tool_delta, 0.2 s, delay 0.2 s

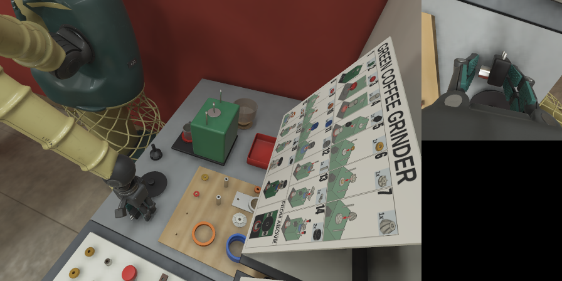R -253 713 326, 0 100 0, -90 0 43, 62. Camera 1491, -1 75 66, 100 2 0

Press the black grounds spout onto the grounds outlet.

R500499500500500500474
